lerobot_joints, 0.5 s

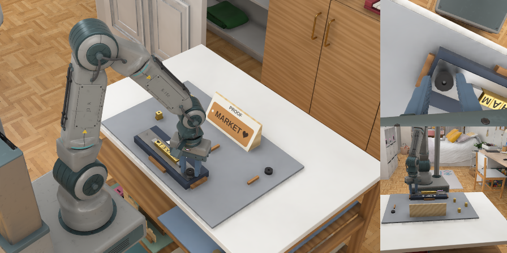R joints 1 8 -22 138 5 35 -51, 356 -117 54, 0 0 -100, -41 91 0, 33. Torso joints 439. Camera -438 -921 1218, 53 54 -66, 71 -70 0
{"j1.pos": 0.9, "j2.pos": 7.6, "j3.pos": -21.9, "j4.pos": 137.6, "j5.pos": 5.3, "j6.pos": 35.3, "j7.pos": -51.1, "grip.pos": 30, "t1.pos": 438.8}

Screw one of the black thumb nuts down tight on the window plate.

{"j1.pos": 9.9, "j2.pos": 7.1, "j3.pos": -12.6, "j4.pos": 137.6, "j5.pos": 3.5, "j6.pos": 35.2, "j7.pos": -119.3, "grip.pos": 30, "t1.pos": 438.8}
